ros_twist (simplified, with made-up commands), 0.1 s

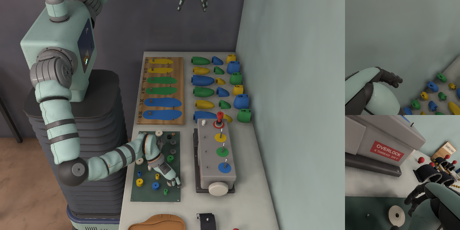R 397 -328 854, 7 8 -99, 71 -70 0, 28, tips 13 12 91, 13 68 91, 5 37 62. L 471 143 1347, 0 0 -100, -100 0 0, 81, tips 13 10 103, 18 -89 104, 3 -90 105. Base. Camera 411 -997 1873, -1 72 -70, 100 1 0

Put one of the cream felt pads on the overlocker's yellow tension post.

right_twist: {linear: {x: 0.000, y: -0.003, z: -0.037}, angular: {x: 0.00, y: 0.01, z: -0.05}}
right_gripper: {position: 0.028}
right_thumb: {thumb_x: 0.000, thumb_y: 0.000, thumb_z: 0.000}
right_index: {index_x: 0.000, index_y: 0.000, index_z: 0.000}
right_middle: {middle_x: 0.000, middle_y: 0.000, middle_z: 0.000}
left_twist: {linear: {x: 0.000, y: 0.000, z: 0.000}, angular: {x: 0.00, y: 0.00, z: 0.00}}
left_gripper: {position: 0.081}
left_thumb: {thumb_x: 0.000, thumb_y: 0.000, thumb_z: 0.000}
left_index: {index_x: 0.000, index_y: 0.000, index_z: 0.000}
left_middle: {middle_x: 0.000, middle_y: 0.000, middle_z: 0.000}
cmd_vel: {linear: {x: 0.000, y: 0.000}, angular: {z: 0.00}}
